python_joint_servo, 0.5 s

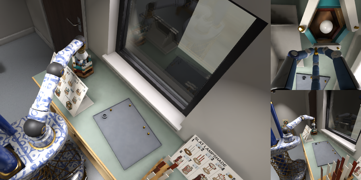R joints -33 59 -5 45 5 76 58, 604 322 172, 0 0 -100, 87 -49 0, 11, tips 0 -13 145, 12 6 146, -12 6 147. Torso joints 586. Base. Camera 58 -574 1423, 47 30 -83, 71 -69 15
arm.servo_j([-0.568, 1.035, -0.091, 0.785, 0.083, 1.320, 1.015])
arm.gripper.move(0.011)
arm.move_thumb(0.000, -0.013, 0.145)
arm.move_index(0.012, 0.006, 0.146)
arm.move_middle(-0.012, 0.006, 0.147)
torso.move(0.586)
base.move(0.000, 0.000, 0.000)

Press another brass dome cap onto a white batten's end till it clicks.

arm.servo_j([-0.568, 1.041, -0.091, 0.797, 0.083, 1.300, 1.014])
arm.gripper.move(0.000)
arm.move_thumb(0.000, -0.009, 0.144)
arm.move_index(0.004, 0.002, 0.142)
arm.move_middle(-0.004, 0.003, 0.143)
